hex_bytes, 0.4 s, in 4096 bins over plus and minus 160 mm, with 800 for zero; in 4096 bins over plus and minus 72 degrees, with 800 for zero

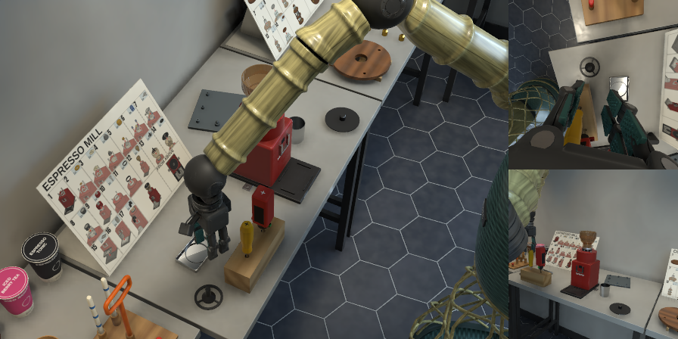R -103 1267 891, 0 100 1, -59 -1 81, 42. Base. Camera 1452, 0 75 66, 100 0 0

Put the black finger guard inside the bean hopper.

945702B8480D7FF759A01800800800
